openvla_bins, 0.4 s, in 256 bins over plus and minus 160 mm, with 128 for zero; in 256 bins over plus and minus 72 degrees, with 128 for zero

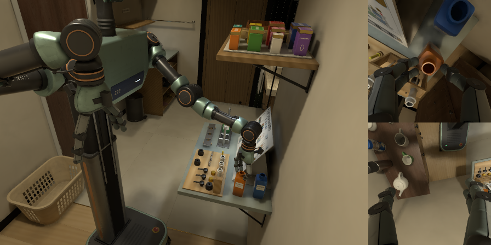R -202 41 575, -3 86 51, 41 -45 79, 126, tips 0 -75 146, 12 74 147, -12 74 147. L 269 235 1098, -4 84 54, 25 53 -81, 39, tips 0 29 145, 12 -28 146, -12 -28 146. Base. Camera 882, 3 -86 -51

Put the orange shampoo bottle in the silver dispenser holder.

128 128 128 128 128 128 255 128 128 128 128 128 128 128 128 128 128 128 128 128 128 128 63 128 126 128 128 133 128 128 133 128 128 128 128
